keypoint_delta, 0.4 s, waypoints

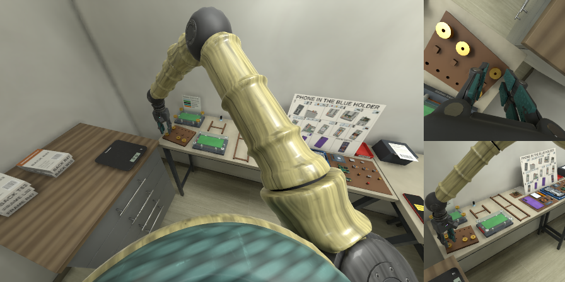R -293 600 681, 0 100 -1, -100 0 1, 34. Base. Head -19 46. Camera 665, 0 72 69, 100 0 0

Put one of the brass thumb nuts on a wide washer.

R498529500499501500499501500 B500500500 E501500
